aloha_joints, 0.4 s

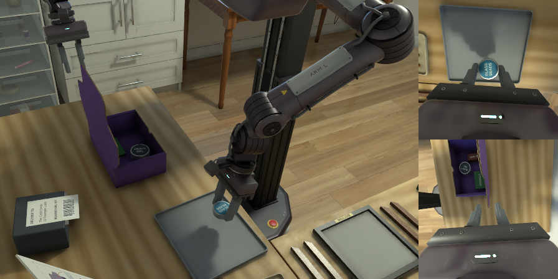R joints 86 21 -92 60 -73 16 41, 597 -58 1031, -4 37 -93, 100 1 -4, 31. L joints 23 85 -59 100 -42 -13 99, 391 458 867, 23 1 -97, 2 -100 -1, 47. Torso joints 843. Base. Camera 788 1008 1623, -41 -66 -63, -88 48 7
[0.398, 1.482, -1.026, 1.746, -0.730, -0.231, 1.720, 0.42, 1.500, 0.368, -1.600, 1.053, -1.268, 0.288, 0.710, 0.29, 0.843, 0.000, 0.000, 0.000]

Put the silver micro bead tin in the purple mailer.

[0.619, 1.262, -1.058, 1.761, -0.976, -0.408, 1.874, 0.40, 1.500, 0.368, -1.599, 1.056, -1.269, 0.287, 0.712, 0.29, 0.843, 0.000, 0.000, 0.000]
